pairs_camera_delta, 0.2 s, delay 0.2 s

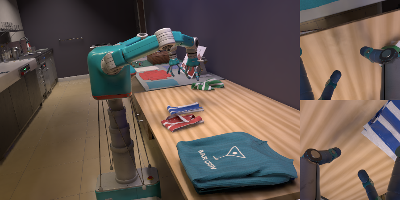R 280 -149 1716, 14 91 40, -99 17 -4, 43, tips 0 -28 124, 97 0 108, 0 28 123, -96 0 108. L 209 -206 2148, 21 94 25, 73 -32 61, 48, tips 0 31 123, 96 0 108, 0 -31 124, -96 0 108. Base. Camera 1357, -11 -95 -29

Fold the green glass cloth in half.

R: position x=+0 y=+0 z=+0 grip=+1 thumb thumb_x=+0 thumb_y=+0 thumb_z=+0 index index_x=+0 index_y=+0 index_z=+0 middle middle_x=+0 middle_y=+0 middle_z=+0 ring ring_x=+1 ring_y=+0 ring_z=+1 | L: position x=+29 y=+0 z=-13 rotation rx=-3.4 ry=-16.6 rz=-4.9 grip=+1 thumb thumb_x=+0 thumb_y=+1 thumb_z=+0 index index_x=+1 index_y=+0 index_z=+0 middle middle_x=+0 middle_y=+0 middle_z=+0 ring ring_x=+0 ring_y=+0 ring_z=+0 | base forward=+0 left=+0 turn_left=+0.0
